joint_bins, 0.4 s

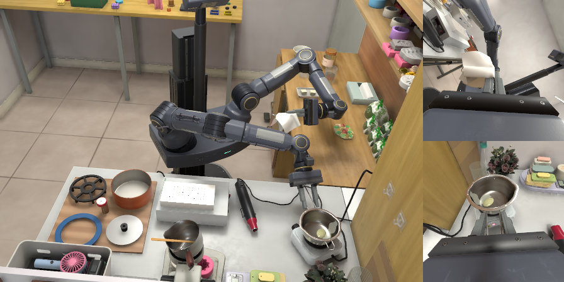R joints -25 75 35 45 76 -69 84, 713 108 125, 79 -21 -57, -26 -97 0, 33. L joints 85 45 76 99 25 95 135, 337 256 233, -20 -98 4, -50 14 86, 2. Torso joints 360. Base. Camera 1347 -624 1165, -68 35 -65, 43 90 3

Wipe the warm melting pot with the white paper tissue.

128 128 128 128 128 128 129 47 144 133 129 153 167 106 140 12 129 128 128 128
